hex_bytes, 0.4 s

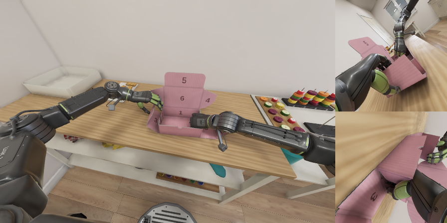R 168 475 419, 22 65 72, -97 20 12, 0, tips 15 38 123, 22 52 124, 6 50 122, -10 43 56, -22 42 51. L -69 398 440, 52 85 6, -85 52 10, 65, tips 14 -5 125, 21 -84 125, 4 -86 125, -12 -84 122, -27 -82 111. Base. Head 8 43. Camera 496, 0 68 73, 100 0 0

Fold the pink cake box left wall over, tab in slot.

7FF806800800800800FFF8008008008008008008008008008008008008008008007ADB8859C7277EA81F8867FF7BE8047FF84E804800854801801854800801846800800800800800800
